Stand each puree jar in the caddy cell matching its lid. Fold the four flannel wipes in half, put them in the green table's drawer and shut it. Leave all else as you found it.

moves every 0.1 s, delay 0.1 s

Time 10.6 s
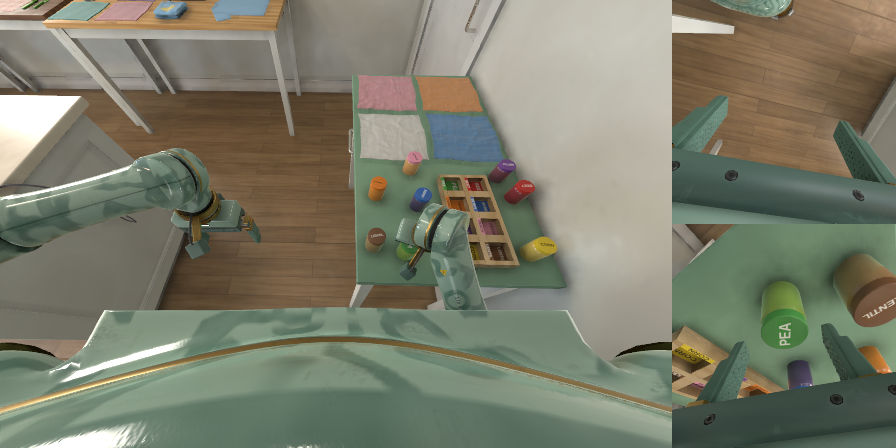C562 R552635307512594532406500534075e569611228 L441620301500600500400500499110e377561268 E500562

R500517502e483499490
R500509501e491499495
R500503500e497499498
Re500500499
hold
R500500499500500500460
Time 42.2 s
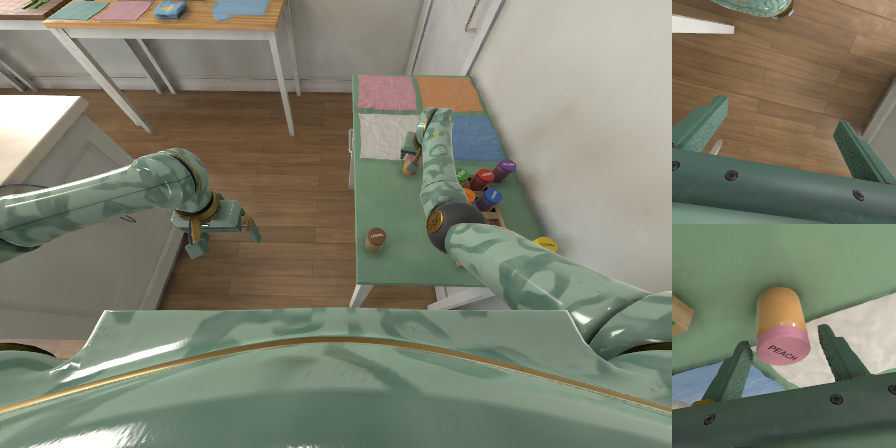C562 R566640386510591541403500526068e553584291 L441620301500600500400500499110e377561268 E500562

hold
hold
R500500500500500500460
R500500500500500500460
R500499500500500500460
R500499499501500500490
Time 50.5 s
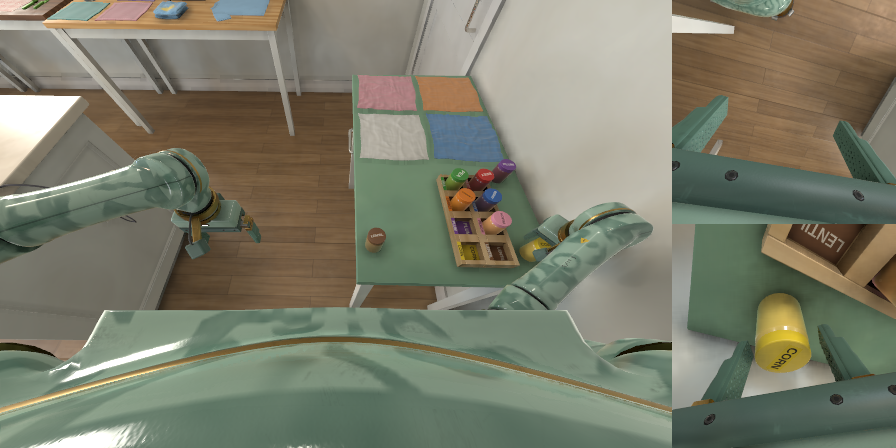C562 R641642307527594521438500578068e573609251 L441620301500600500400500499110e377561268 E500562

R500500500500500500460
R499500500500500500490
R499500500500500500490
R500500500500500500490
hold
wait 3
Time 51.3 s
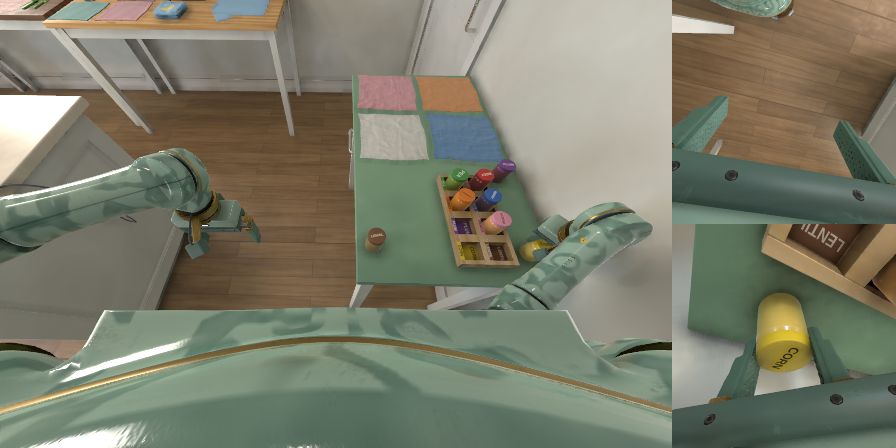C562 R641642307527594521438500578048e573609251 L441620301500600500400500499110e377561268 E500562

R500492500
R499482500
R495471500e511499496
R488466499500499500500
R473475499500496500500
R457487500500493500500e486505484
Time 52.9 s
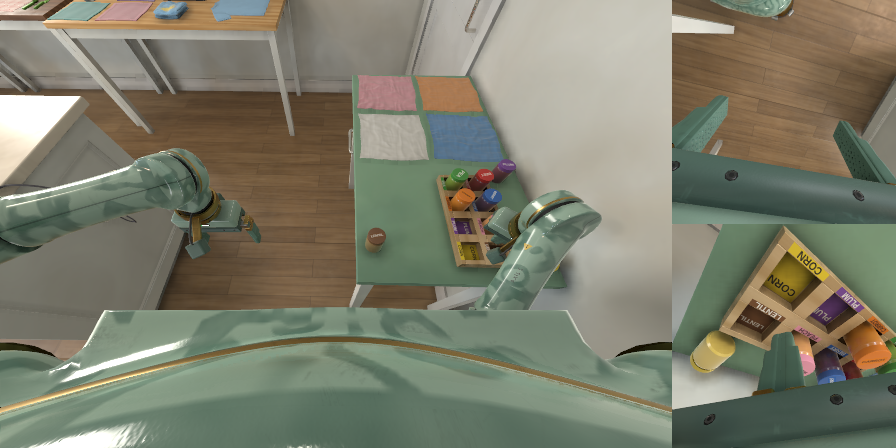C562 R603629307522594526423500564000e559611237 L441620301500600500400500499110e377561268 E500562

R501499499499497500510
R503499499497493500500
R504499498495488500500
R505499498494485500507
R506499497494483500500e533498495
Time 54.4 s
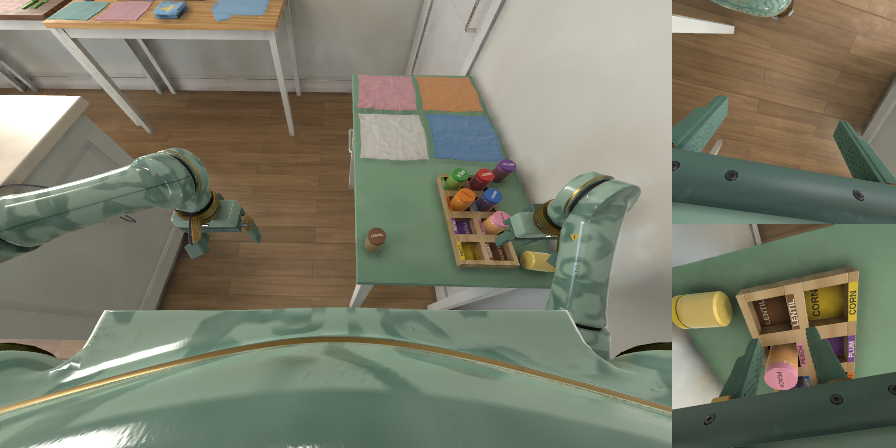C562 R609628304509599509400509498045e595604234 L441620301500600500400500499110e377561268 E500562

R506498497494483500506
R506498498493484500500
R506498498493483500507
R506498497493483500500
R507498497494483501507
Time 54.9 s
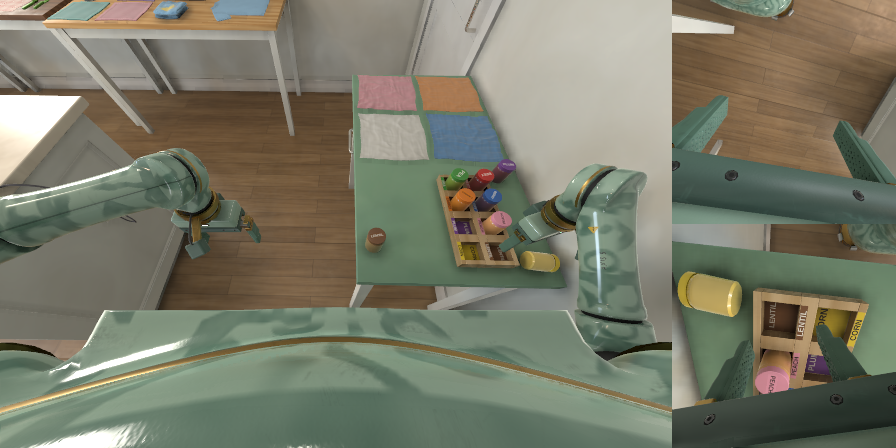C562 R613627303507600500406507467065e607598235 L441620301500600500400500499110e377561268 E500562

R507499497494484500500
R507499497494483500505
R508499497494483500500
R510499497494483499500
R513501497496483497500
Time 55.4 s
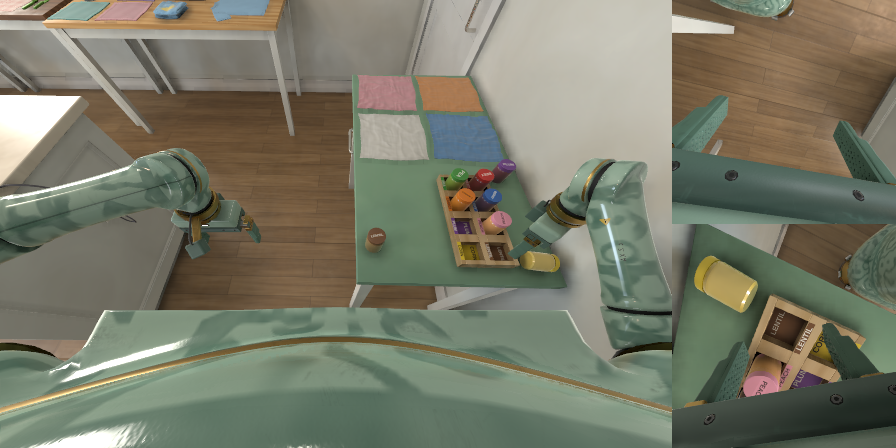C562 R617627302509599491421502439077e614591237 L441620301500600500400500499110e377561268 E500562

R516502497497483496500
R518503496498483496500
R518504497498483496500
R518504497498483495500e498502495
R518504497497483495500e495505495
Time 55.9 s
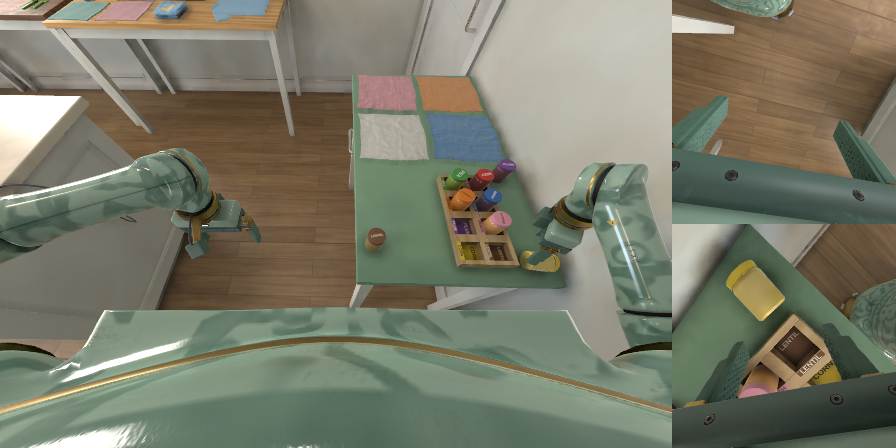C562 R624628300517598490441502420077e617589235 L441620301500600500400500499110e377561268 E500562

R518504497497483495500e493507494
R518504497498483495500e492508493
R517505497498483495500e491508493
R516506497498483496500e489510494
R515508498498485496500e485512495
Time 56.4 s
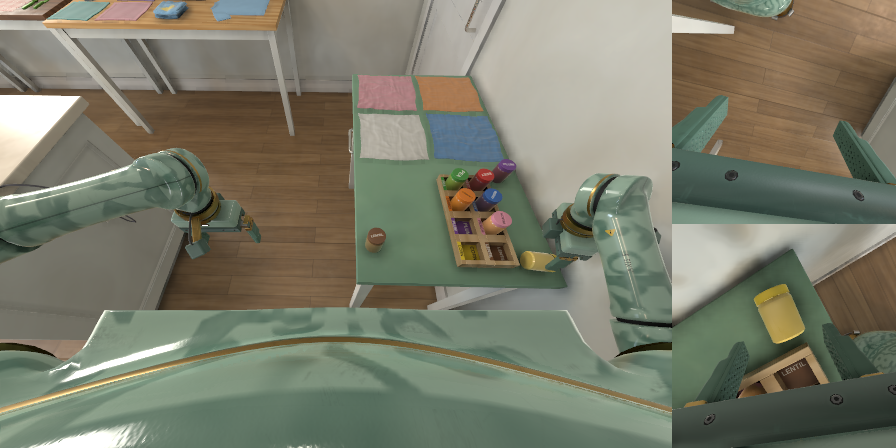C562 R634630299529596493471501404077e614592232 L441620301500600500400500499110e377561268 E500562

R512512498498489497500e481514497
R508517499499494498500e477516501
R504521499e475518504
R502522500e477515504
R501522500
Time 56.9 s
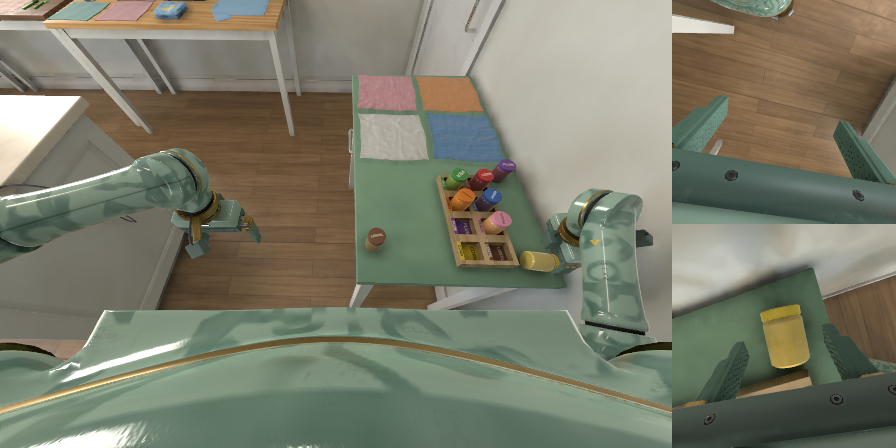C562 R639638298533594496488500401077e604599231 L441620301500600500400500499110e377561268 E500562

R501517500
R500513499
R500507500
R500502500
hold
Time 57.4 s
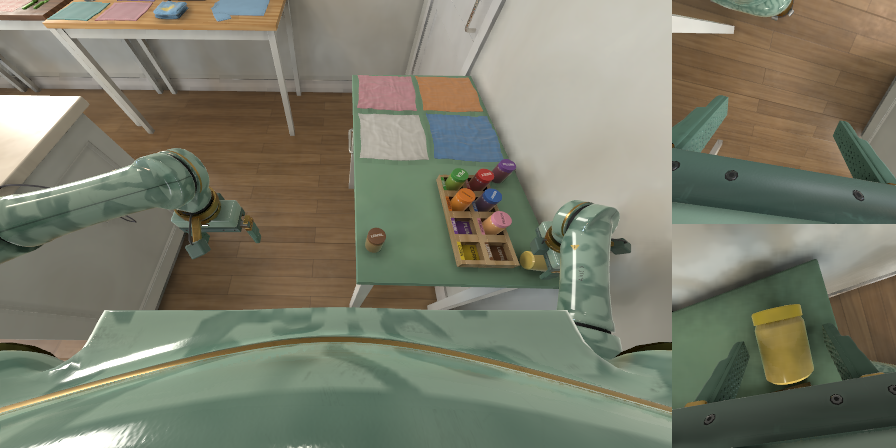C562 R640646298534594496488500401077e597603233 L441620301500600500400500499110e377561268 E500562

hold
R501502500
R502506500
R502508500500499500500
R502507499
hold
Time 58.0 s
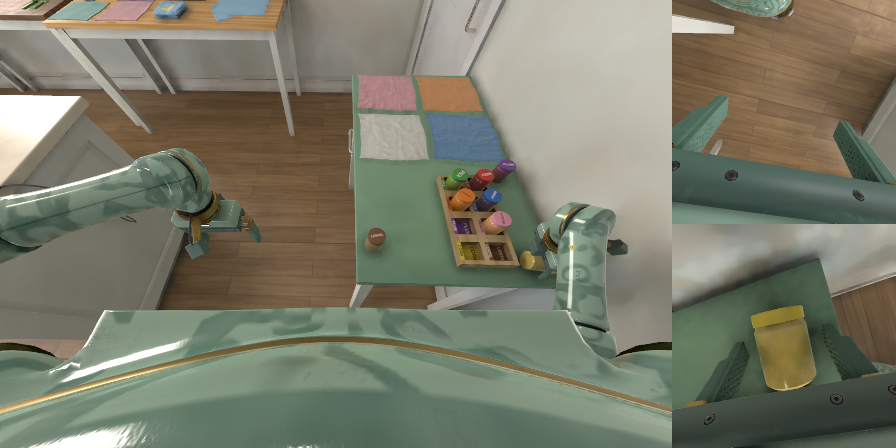C562 R641648298534594496488500401077e596604233 L441620301500600500400500499110e377561268 E500562

hold
R500500500
hold
R500500500500500499460
R500499500500500499460
R500500500500500500460
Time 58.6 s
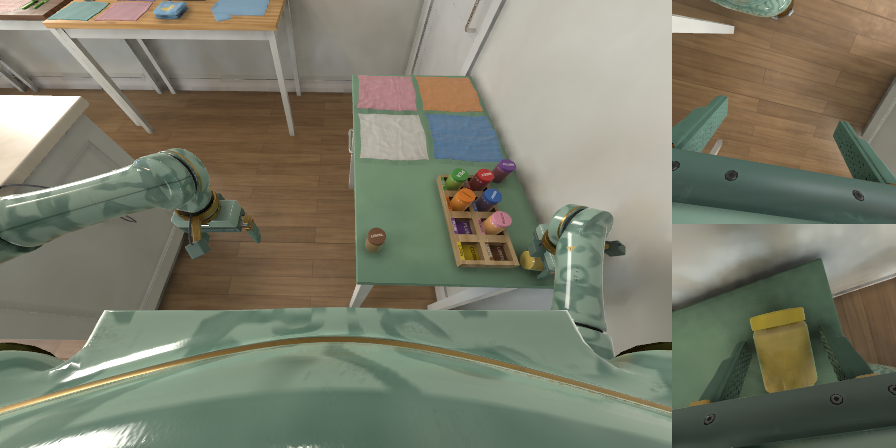C562 R641649298534594496489500401056e596604233 L441620301500600500400500499110e377561268 E500562

R500499500500500500490
R500499500500500500490
R500499499500500500490
hold
hold
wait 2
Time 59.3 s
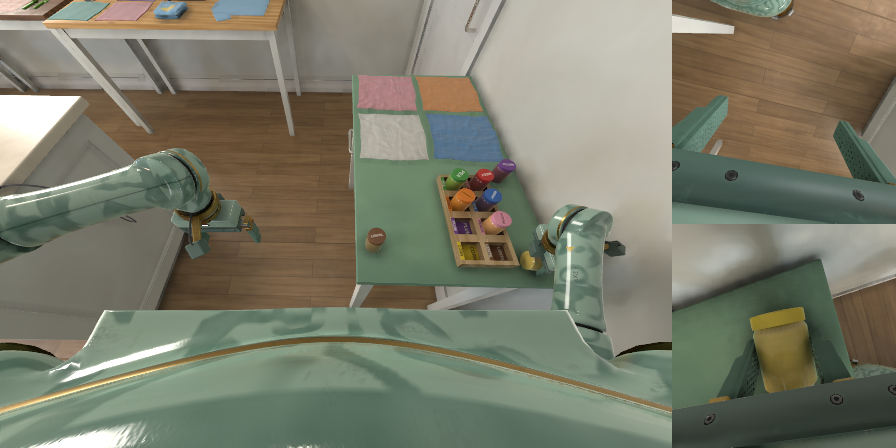C562 R641649298534594496489500401048e596604233 L441620301500600500400500499110e377561268 E500562

hold
R499494500
R499488500
R500481500
R500476500e516491497
R500474500e519490497
R500474500e519489498
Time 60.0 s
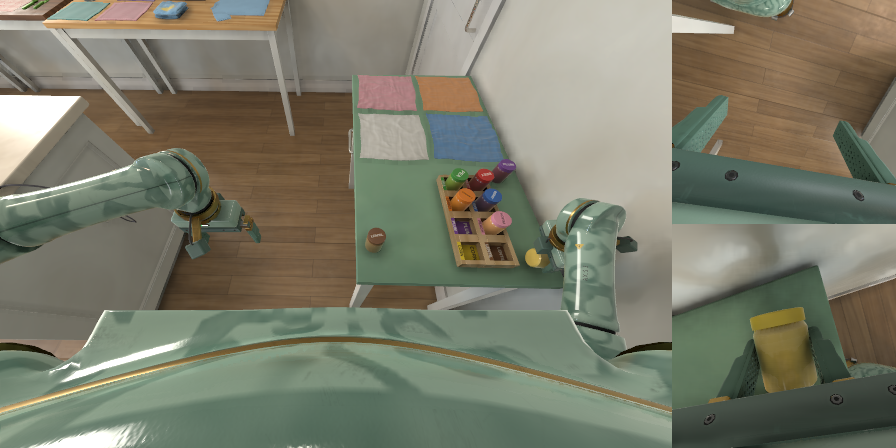C562 R641643298535594496489500401048e599602232 L441620301500600500400500499110e377561268 E500562

R500474500e519489498
R500474500e519487499
R498474500e519486499
R495475501500501501500e518486501
R484480504500506501500e517486505
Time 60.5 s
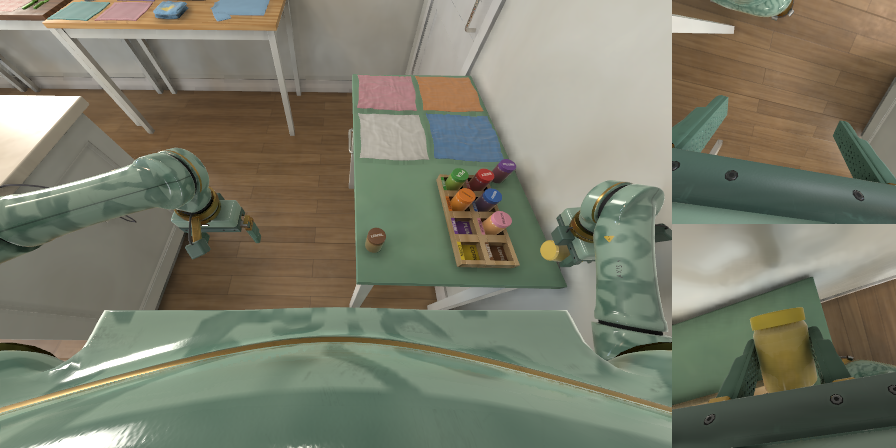C562 R640629298535594496489500401048e609596231 L441620301500600500400500499110e377561268 E500562

R473485506500510500500e516487510
R466491508500513500500e514488514
R462496508500514500500e511489517
R460498510501514501500e512486521
R459499510501514501500e515481524
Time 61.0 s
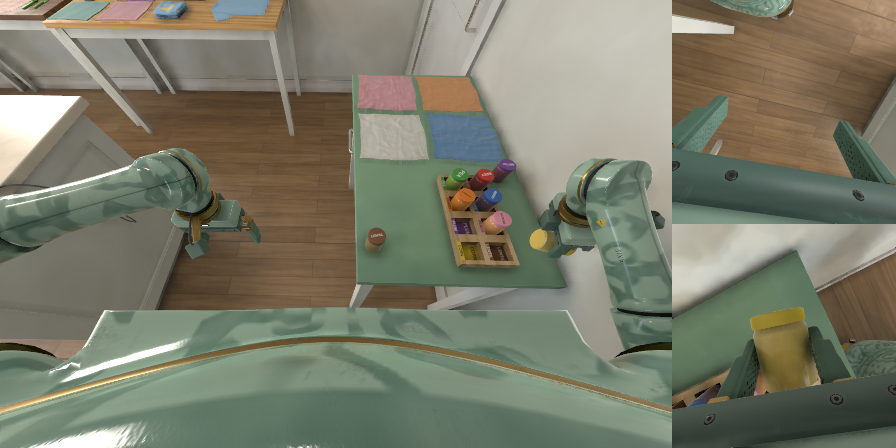C562 R627623301533594490472500404048e617589237 L441620301500600500400500499110e377561268 E500562

R460499509500514501500e515479527
R460499509500514501500e511480530
R460499509500514501500e505484532
R459498509500514501500e500487533
R459498509501514500500e495490533
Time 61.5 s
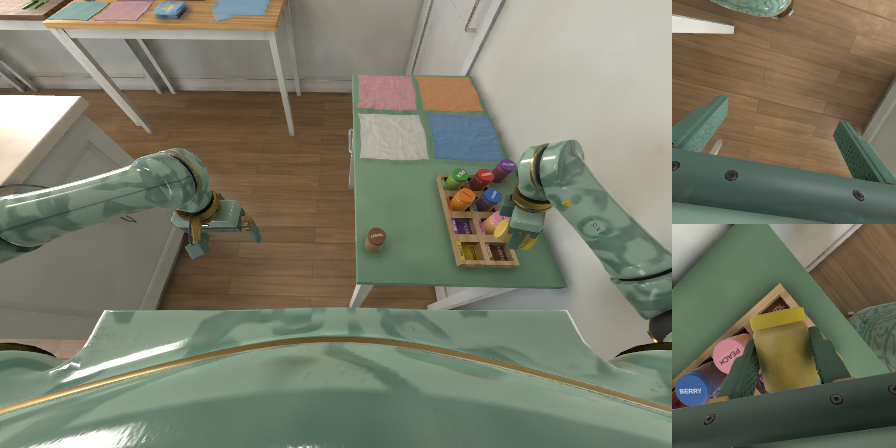C562 R606622306530594483449500414048e622580251 L441620301500600500400500499110e377561268 E500562

R460498510501515500500e491493532
R462500513500515501500e487497531
R464501516500515501500e483501530
R470504520501516500500e480504527
R475505522501518500500e478506524
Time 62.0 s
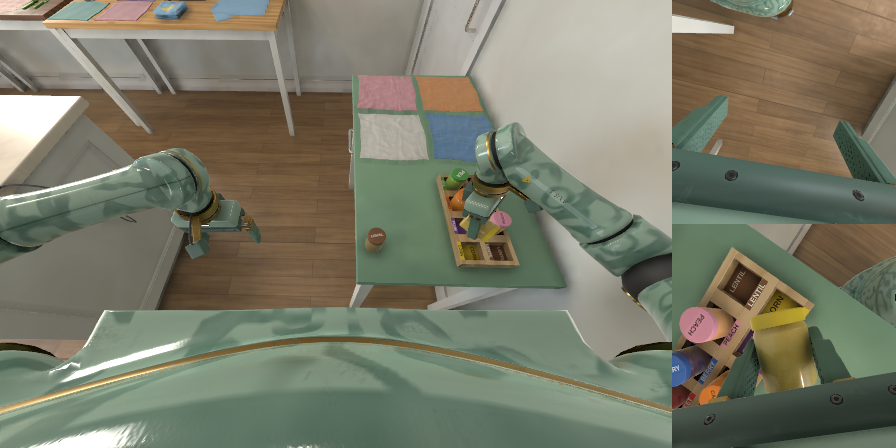C562 R586622311524594475429500430048e617577268 L441620301500600500400500499110e377561268 E500562

R478506524501518501500e476507521
R479507525501518501500e474508520
R480508526501518500500
R480508525501518500500
R479507525500518500500
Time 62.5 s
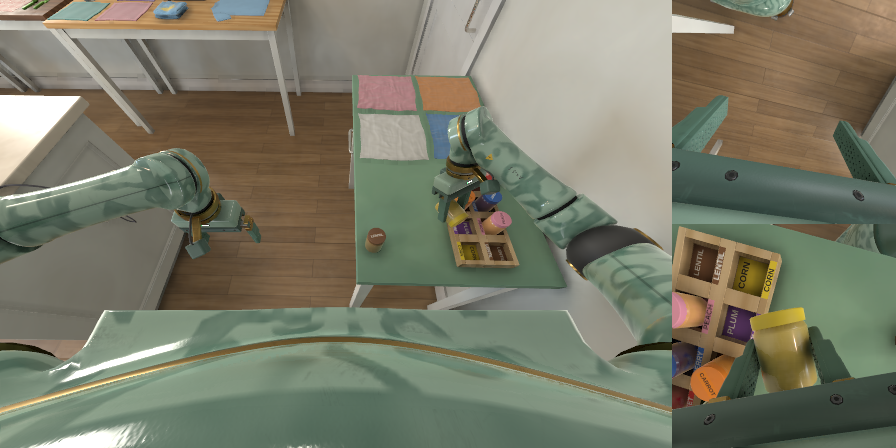C562 R575626324515594469410500456048e604580279 L441620301500600500400500499110e377561268 E500562

R479507526501518500500
R479507527501518500500
R480508525501518500500
R483511521501516500500
R487515516501513500500
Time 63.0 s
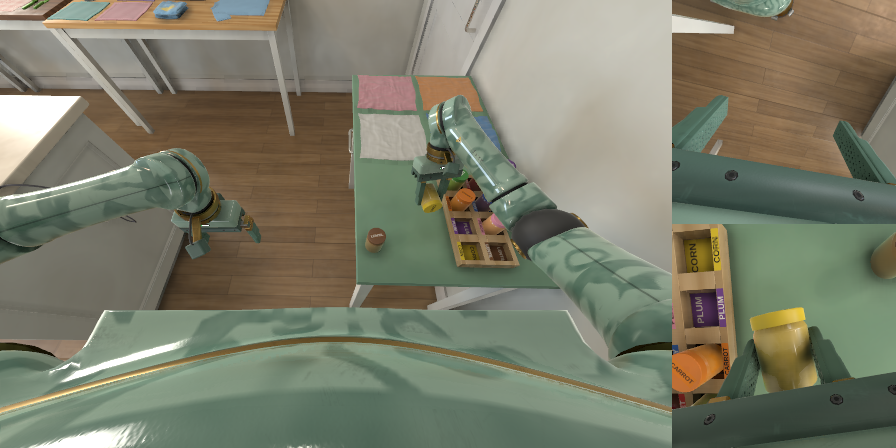C562 R564630337504594465401500488048e587583288 L441620301500600500400500499110e377561268 E500562

R492519510
R496522505
R499523502
R500522500
R501518500e484506497
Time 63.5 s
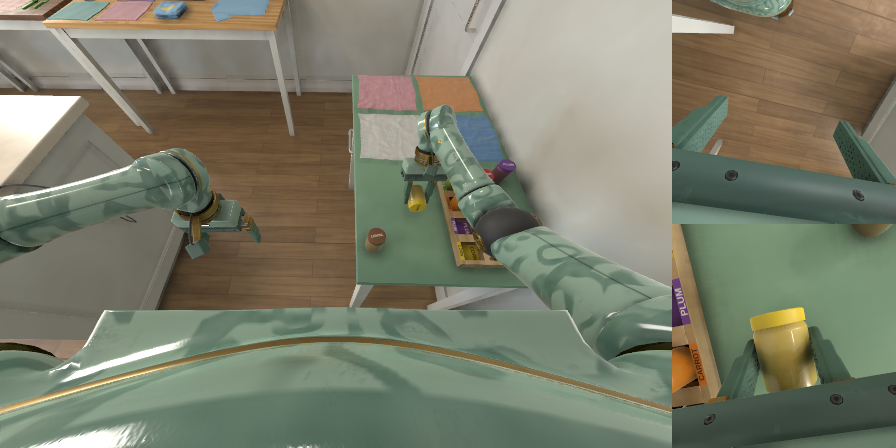C562 R560640342500594465400500499048e574586290 L441620301500600500400500499110e377561268 E500562

R501513499
R500506499
hold
R500499500
hold
R500500500
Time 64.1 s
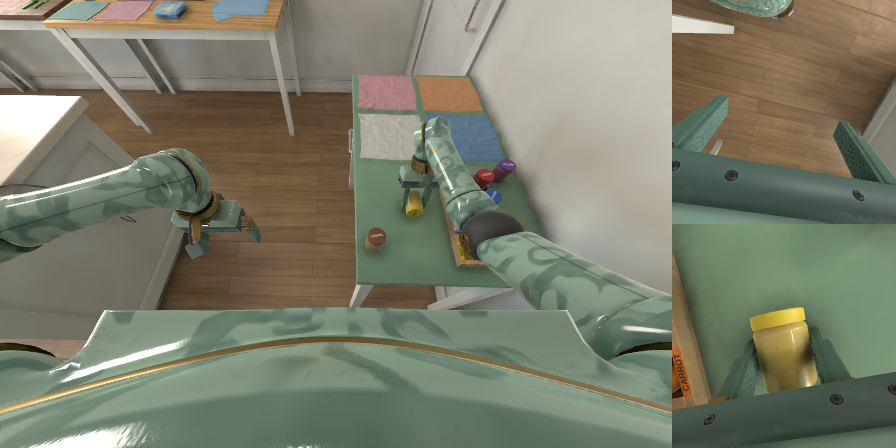C562 R560646342500594466400500499048e569587289 L441620301500600500400500499110e377561268 E500562

R500502500
R500504500
R500506500
R500506500
hold
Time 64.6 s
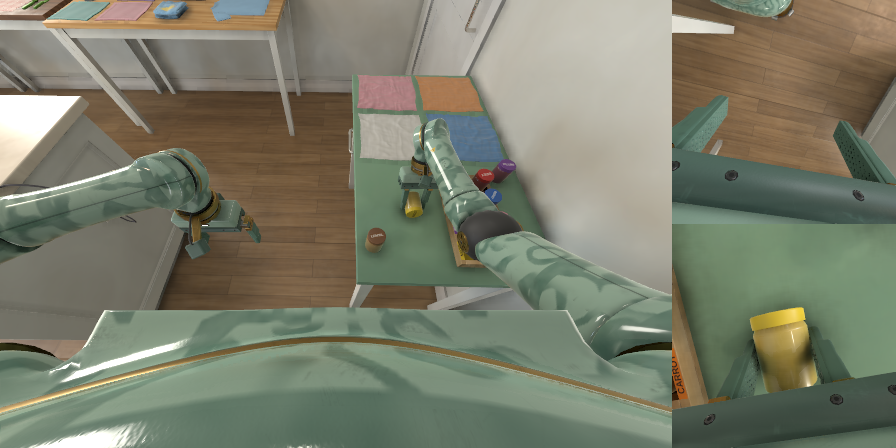C562 R560648342500594466400500499048e568587289 L441620301500600500400500499110e377561268 E500562

R500501499
hold
hold
R500501499500501500510
R500501499500501500507
R500501499500500500500
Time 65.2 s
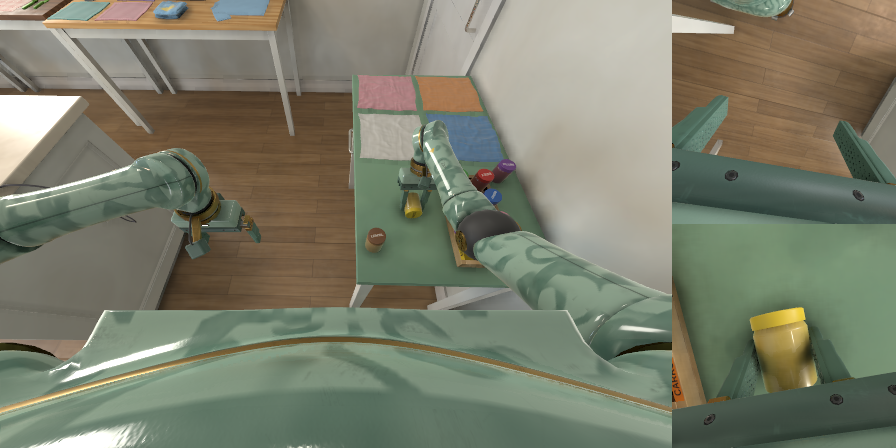C562 R560649342500594466400500500057e567587289 L441620301500600500400500499110e377561268 E500562

hold
R500499500500500500508
R500499500
hold
hold
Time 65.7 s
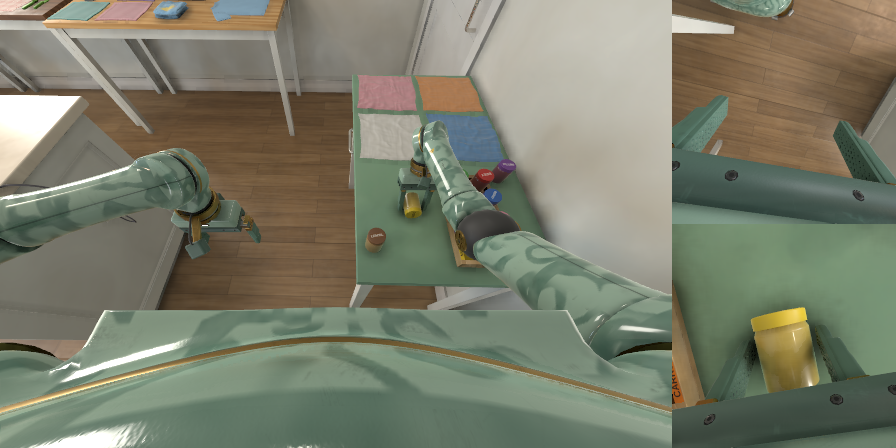C562 R560649342500594466400500500063e567587289 L441620301500600500400500499110e377561268 E500562

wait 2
R500500500504500500500
R500500499508500500500
R500501499513499500500
R500501499516499500500
R500500499518500500500
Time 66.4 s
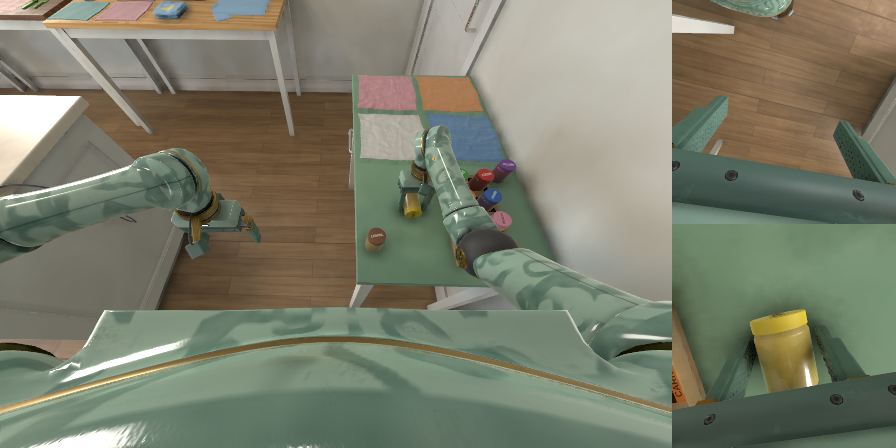C562 R560650342500598479400500499063e568593283 L441620301500600500400500499110e377561268 E500562

R500500499518500500500e489524464
R500500499518500500500
R500500498518500500500e480519464
R500500498519500500500
R500500498519500500500
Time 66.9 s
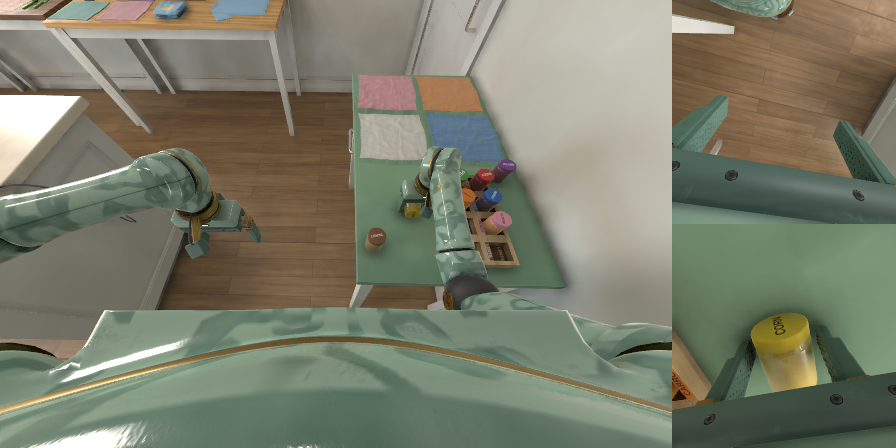C562 R560649341500599512400500499063e563604265 L441620301500600500400500499110e377561268 E500562

R499499499518500500500
R499499499518500500500e488508467
R500499499518500499500e495507466
R500499499518500499500e500506467
R500499499515500500500e502504472
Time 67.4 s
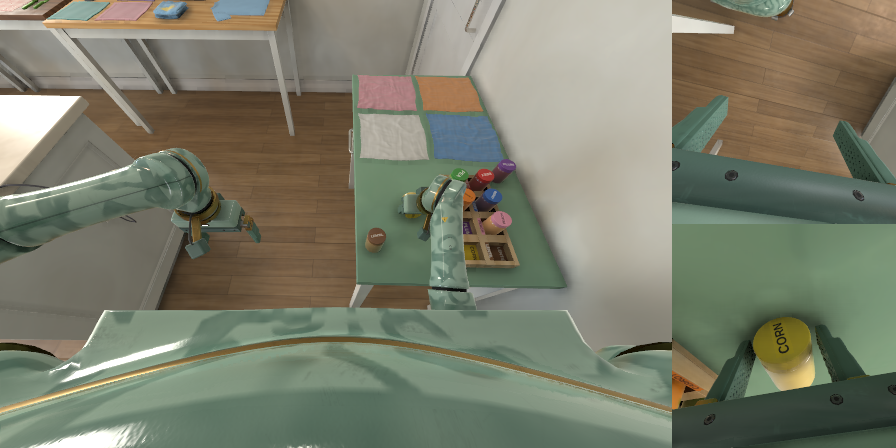C562 R560649341500590543400500499063e556610248 L441620301500600500400500499110e377561268 E500562

R500499499511500500500
R500499500506500500500e502501489
hold
hold
hold
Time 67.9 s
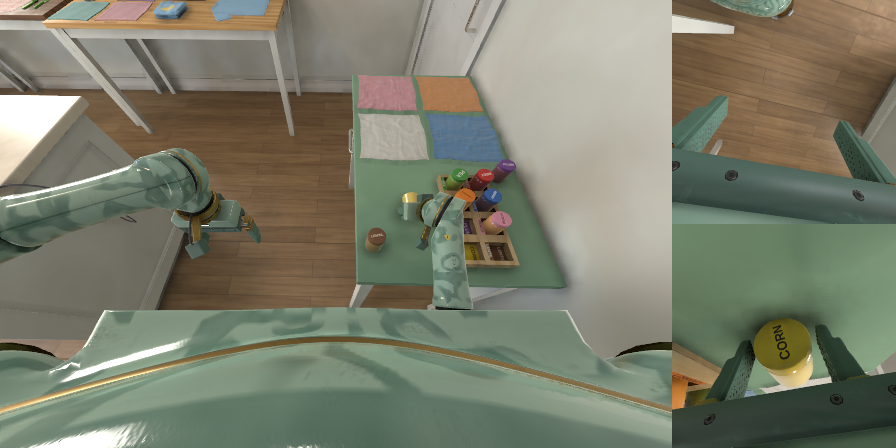C562 R560649341500584555400500500063e557611239 L441620301500600500400500499110e377561268 E500562

R500500500500499500460
R500500500500500500460
R500500499500500500460
R500500499500500500490
R500500500500500500490
R500500500500500500490
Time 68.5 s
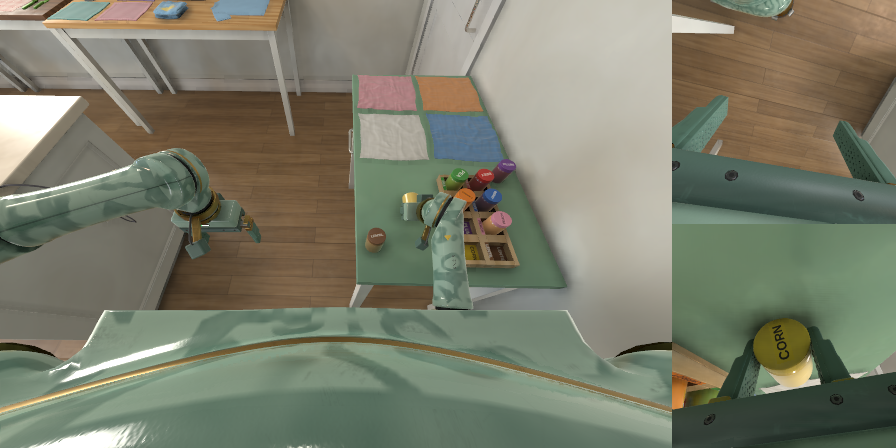C562 R560649341500584555400500499048e557611239 L441620301500600500400500499110e377561268 E500562

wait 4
R500494499499499500500
R500487498497498500500e499500505
R500478498496496500500e497499510
R499473497495495500500e498498513
R499470497494494500500e501498515
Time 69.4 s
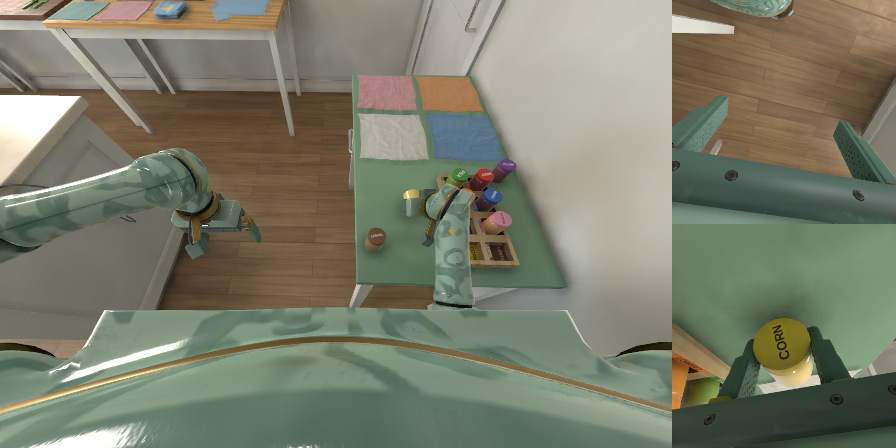C562 R560643340498586551400500495048e557611241 L441620301500600500400500499110e377561268 E500562

R500470496494494500500
R502474494493493499500
R504479492492491498500
R505485491492488496500
R506491490491486494500
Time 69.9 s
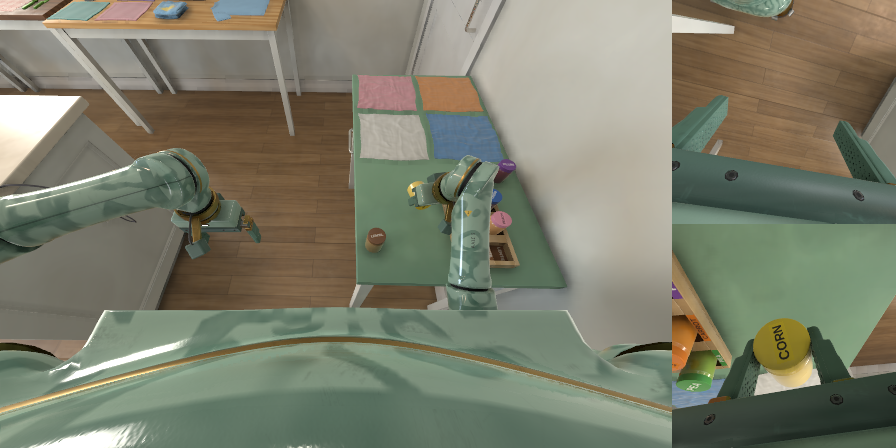C562 R560631337494591541401501484048e564610249 L441620301500600500400500499110e377561268 E500562

R507495488490485493500
R508496487490485493500e539490512
R509497487490486494500e538489511
R510497487490486494500e535487511
R509497487490485493500e533485511
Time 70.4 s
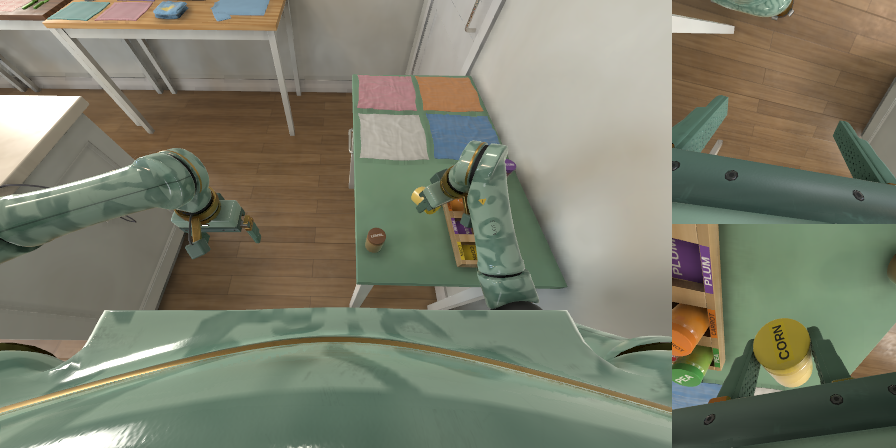C562 R564628332497597524409507459048e582606255 L441620301500600500400500499110e377561268 E500562

R509496487491485493500e531484511
R509496487491486494500e529483511
R510497487490486494500
R510497487490486493500
R510496487491486493500
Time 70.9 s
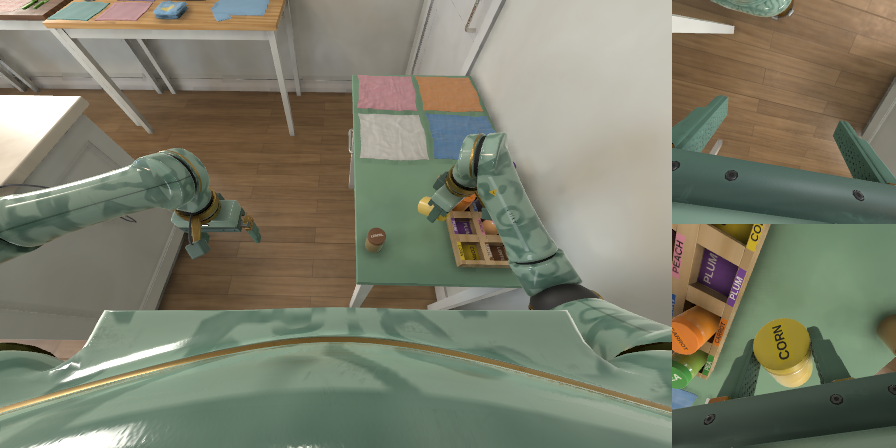C562 R569627324506600505426508433048e597598261 L441620301500600500400500499110e377561268 E500562

R509496488491486494500
R509496488490485494500
R510496488490486494500
R511496488491486493500
R512497489493486492500
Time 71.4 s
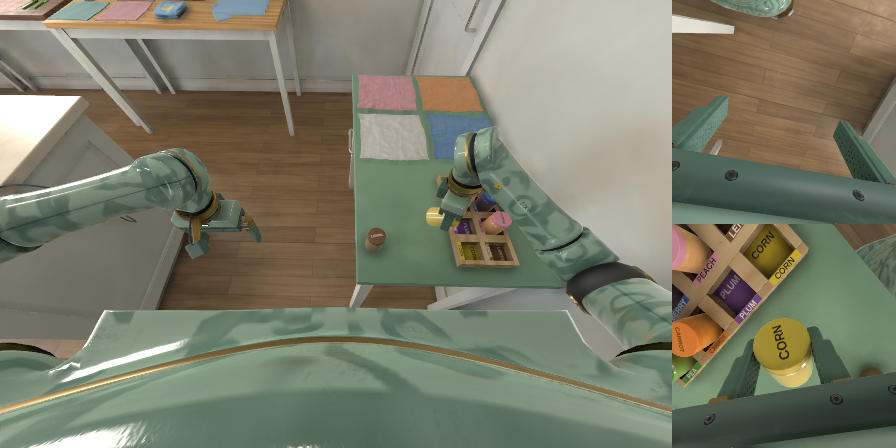C562 R574625318518598492446503416048e607588266 L441620301500600500400500499110e377561268 E500562

R512497491496486491500
R512498492498486490500
R512498493499485489500
R513498494500485489500
R513498495500486489500
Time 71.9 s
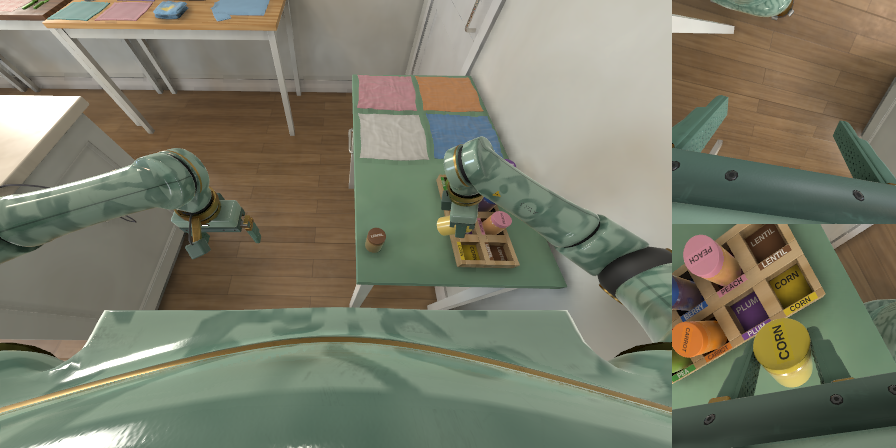C562 R581625314538592494471505404048e614579269 L441620301500600500400500499110e377561268 E500562

R513499495500486489500
R513498495500486489500
R512498495500485489500e509485503
R512498495501486488500e509484504
R512498495501486489500e507487502
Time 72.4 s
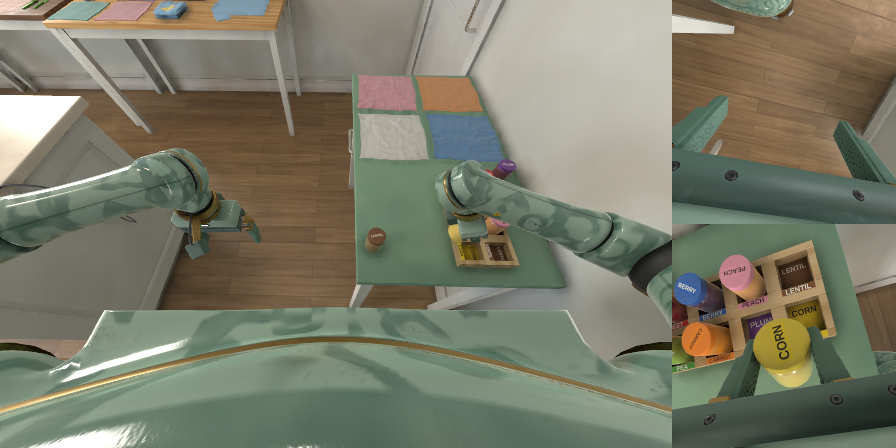C562 R587624312556583507499509400048e618573270 L441620301500600500400500499110e377561268 E500562

R512498495500485489500
R512498495500485489500
R512498495500486488500
R511498495500486488500
R511498496500486489500
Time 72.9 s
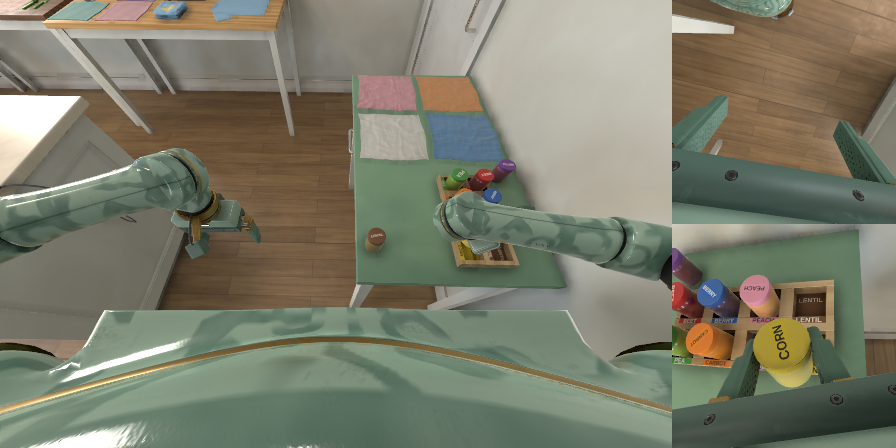C562 R594624309568570524526507404048e622568270 L441620301500600500400500499110e377561268 E500562

R510500496500485489500
R509501497500486489500
R507505497500489491500
R506510497500492494500
R504515497500496497500
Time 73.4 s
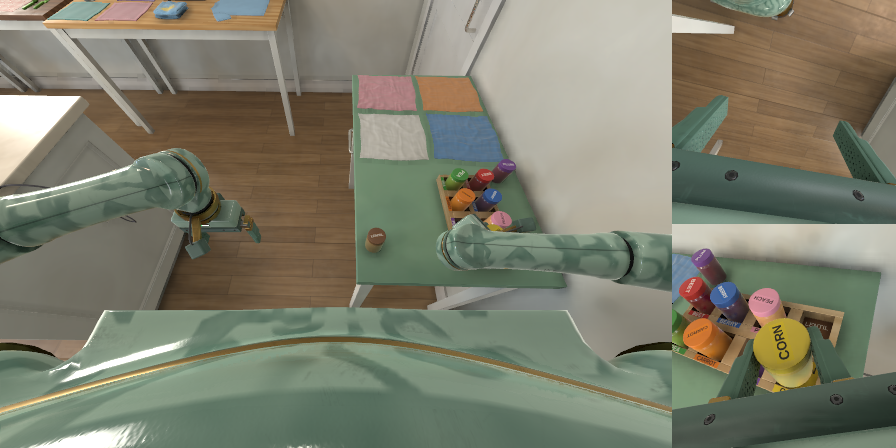C562 R598625308572557540548501412048e624566268 L441620301500600500400500499110e377561268 E500562

R502518497
R500516499
R500512500
R500506500
hold
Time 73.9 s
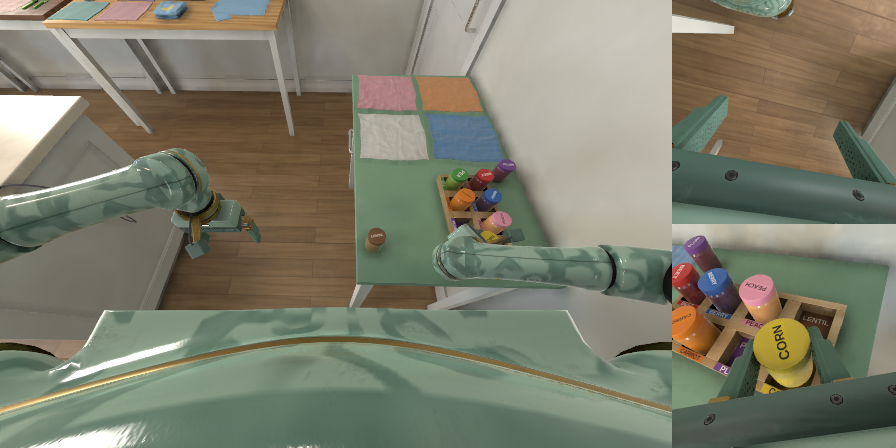C562 R599633307572556542550500414048e623571265 L441620301500600500400500499110e377561268 E500562

hold
R499500499
R498502500
R498504500
R499505500
R499506499
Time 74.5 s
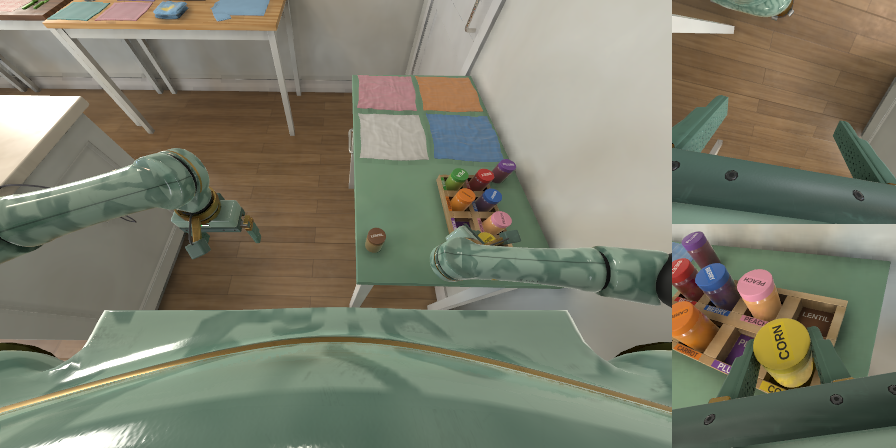C562 R599634307572556542550500414048e622572265 L441620301500600500400500499110e377561268 E500562

R500506499
R500507500
R500507500
R500507500
R500507499
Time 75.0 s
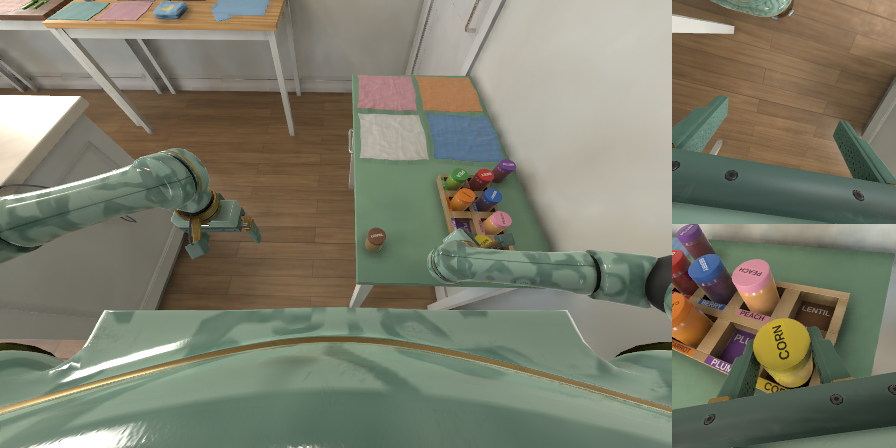C562 R599638307572556542550500413048e621574265 L441620301500600500400500499110e377561268 E500562

hold
hold
R500503500
hold
R500503500500499501520
hold
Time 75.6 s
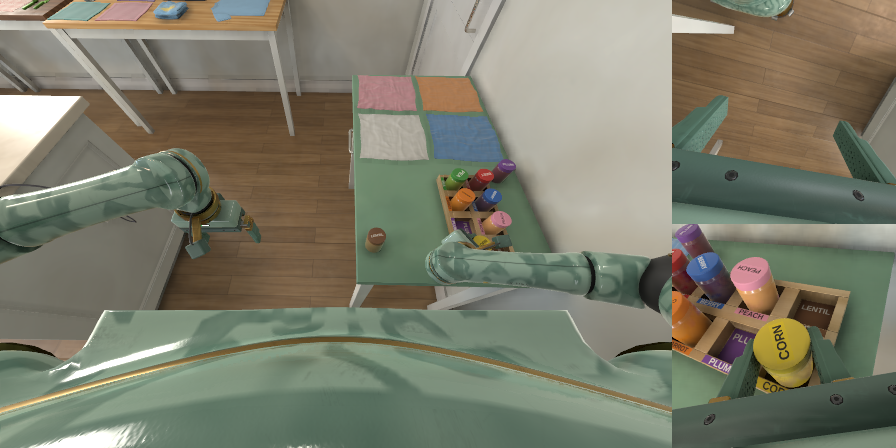C562 R599639308573555542550500413048e620575265 L441620301500600500400500499110e377561268 E500562

R500500500500500501500
hold
R500498499
hold
hold
